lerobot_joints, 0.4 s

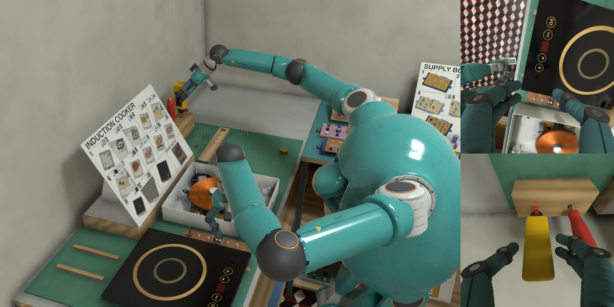R joints 70 77 -44 56 -102 58 99, 656 -601 191, 62 -16 -77, 23 97 -1, 58, tips 0 -38 145, 12 37 147, -12 36 146. L joints 93 60 -65 112 -83 94 69, 420 146 158, -2 0 -100, 100 -6 -2, 49, tips 0 33 145, 12 -33 146, -12 -33 146. Torso joints 468. Base. Camera 366 1004 976, 5 -83 -55, -100 -7 1
{"right_j1.pos": 69.9, "right_j2.pos": 77.1, "right_j3.pos": -44.2, "right_j4.pos": 56.4, "right_j5.pos": -102.3, "right_j6.pos": 58.4, "right_j7.pos": 99.2, "right_grip.pos": 46, "right_thumb_x.pos": 0.0, "right_thumb_y.pos": -38.3, "right_thumb_z.pos": 145.3, "right_index_x.pos": 11.5, "right_index_y.pos": 36.9, "right_index_z.pos": 146.5, "right_middle_x.pos": -11.5, "right_middle_y.pos": 36.4, "right_middle_z.pos": 146.4, "left_j1.pos": 93.0, "left_j2.pos": 60.1, "left_j3.pos": -65.1, "left_j4.pos": 112.3, "left_j5.pos": -82.6, "left_j6.pos": 94.4, "left_j7.pos": 69.5, "left_grip.pos": 39, "left_thumb_x.pos": 0.0, "left_thumb_y.pos": 32.9, "left_thumb_z.pos": 145.1, "left_index_x.pos": 11.5, "left_index_y.pos": -33.0, "left_index_z.pos": 146.3, "left_middle_x.pos": -11.5, "left_middle_y.pos": -32.8, "left_middle_z.pos": 146.3, "t1.pos": 468.2, "forward.pos": 0.0, "left.pos": 0.0, "turn_left.pos": 0.0}

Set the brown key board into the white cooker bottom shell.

{"right_j1.pos": 68.3, "right_j2.pos": 85.8, "right_j3.pos": -45.9, "right_j4.pos": 71.5, "right_j5.pos": -98.9, "right_j6.pos": 62.4, "right_j7.pos": 99.6, "right_grip.pos": 52, "right_thumb_x.pos": 0.0, "right_thumb_y.pos": -42.4, "right_thumb_z.pos": 145.1, "right_index_x.pos": 11.5, "right_index_y.pos": 41.2, "right_index_z.pos": 146.4, "right_middle_x.pos": -11.5, "right_middle_y.pos": 41.4, "right_middle_z.pos": 146.4, "left_j1.pos": 95.6, "left_j2.pos": 42.1, "left_j3.pos": -69.4, "left_j4.pos": 94.9, "left_j5.pos": -88.6, "left_j6.pos": 92.7, "left_j7.pos": 60.5, "left_grip.pos": 41, "left_thumb_x.pos": 0.0, "left_thumb_y.pos": 35.4, "left_thumb_z.pos": 145.2, "left_index_x.pos": 11.5, "left_index_y.pos": -34.3, "left_index_z.pos": 146.2, "left_middle_x.pos": -11.5, "left_middle_y.pos": -34.1, "left_middle_z.pos": 146.2, "t1.pos": 468.1, "forward.pos": 0.0, "left.pos": 0.0, "turn_left.pos": 0.0}
